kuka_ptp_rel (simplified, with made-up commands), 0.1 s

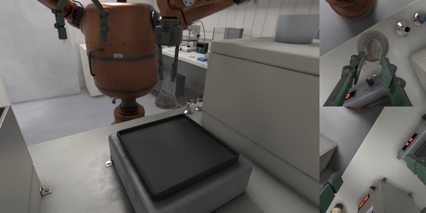R joints 115 27 -76 71 -70 97 -114, 494 108 346, 7 -2 -100, -6 100 -3, 126. L joints -27 112 35 131 -70 79 -136, 296 329 197, 0 0 -100, 0 100 0, 35. Torso joints 448. Camera 990 493 409, -86 -24 -45, -28 96 1

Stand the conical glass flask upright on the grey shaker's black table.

R: PTP_REL {A1 0.49, A2 -0.88, A3 -0.61, A4 3.06, A5 -2.67, A6 -1.87, A7 0.98}
R: GRIP(103.7)
L: PTP_REL {A1 0.72, A2 1.58, A3 0.13, A4 -3.33, A5 1.38, A6 0.81, A7 -0.14}
L: GRIP(0.2)
